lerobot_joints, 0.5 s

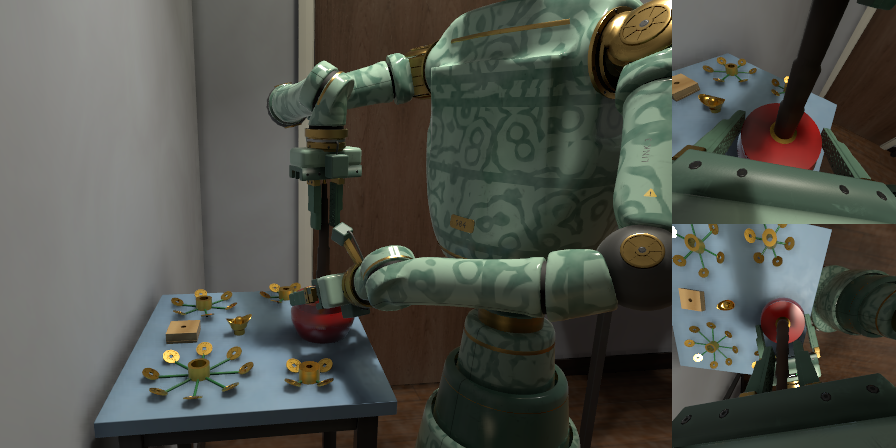R joints 80 26 -83 113 -143 118 133, 388 -69 204, -1 -1 -100, -100 -5 1, 25. L joints 37 25 -68 90 -96 37 -73, 390 -69 74, 5 -91 -42, -100 -5 -1, 100. Torso joints 369. Base. Camera 744 632 383, -46 -86 -23, -88 47 2
{"right_j1.pos": 79.5, "right_j2.pos": 26.0, "right_j3.pos": -83.0, "right_j4.pos": 112.8, "right_j5.pos": -142.8, "right_j6.pos": 117.9, "right_j7.pos": 132.6, "right_grip.pos": 23, "left_j1.pos": 36.9, "left_j2.pos": 25.3, "left_j3.pos": -68.3, "left_j4.pos": 90.4, "left_j5.pos": -95.9, "left_j6.pos": 37.3, "left_j7.pos": -73.5, "left_grip.pos": 91, "t1.pos": 369.4, "forward.pos": 0.0, "left.pos": 0.0, "turn_left.pos": 0.0}

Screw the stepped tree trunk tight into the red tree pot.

{"right_j1.pos": 88.4, "right_j2.pos": 26.6, "right_j3.pos": -92.8, "right_j4.pos": 113.0, "right_j5.pos": -131.5, "right_j6.pos": 105.4, "right_j7.pos": 76.6, "right_grip.pos": 23, "left_j1.pos": 36.9, "left_j2.pos": 25.3, "left_j3.pos": -68.4, "left_j4.pos": 90.5, "left_j5.pos": -96.1, "left_j6.pos": 37.0, "left_j7.pos": -73.4, "left_grip.pos": 86, "t1.pos": 369.3, "forward.pos": -0.1, "left.pos": 0.1, "turn_left.pos": 0.0}
